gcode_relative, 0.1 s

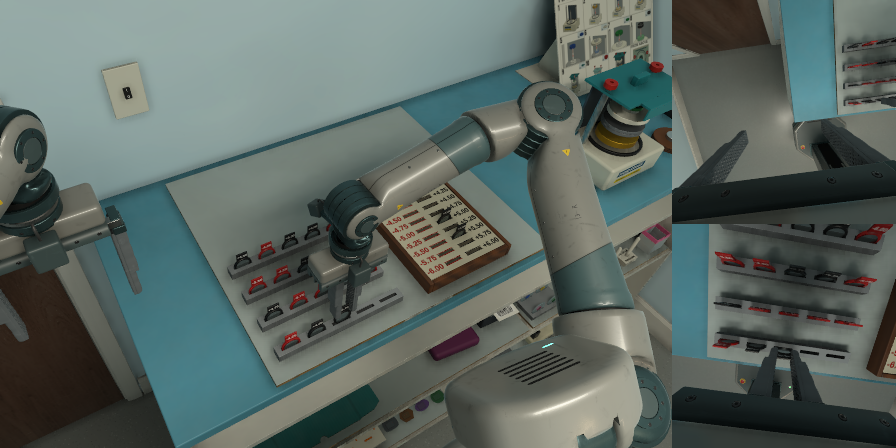R 469 -71 73, 0 0 -100, -1 -100 0, 23. L 502 319 327, 0 0 -100, 0 -100 0, 128. Base. Camera 21 271 917, 55 -38 -74, -52 -85 5

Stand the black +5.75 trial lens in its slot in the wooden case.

T1 G91 G1 X1.1 Y-15.1 Z9.0 A0.0 B0.0 C0.0 S0.0
T2 G91 G1 X-0.2 Y0.4 Z0.0 A-0.1 B0.0 C0.0 S128.0
